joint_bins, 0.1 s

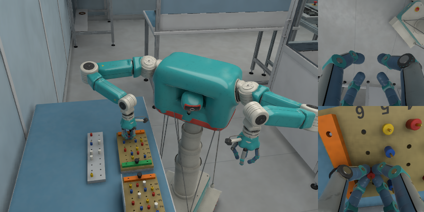R joints 72 67 -76 133 82 -80 97, 329 -232 46, -1 1 -100, 96 -28 -1, 8, tips 0 -11 123, 11 0 123, 0 10 124, -11 0 123. L joints 78 81 -51 108 -75 104 -42, 418 353 243, 1 0 -100, 0 -100 0, 32, tips 0 22 123, 22 0 123, 0 -23 124, -23 0 123. Torso joints 407. Base. Camera 1323 415 1045, -74 -36 -56, -46 89 4

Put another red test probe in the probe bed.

128 128 128 128 128 128 128 0 128 127 128 129 128 128 128 129 129 127 128 129 128 128 128 128 128 128 128 65 128 128 128 128 128 128 128 128 128 128 128 128 128 128 128 128
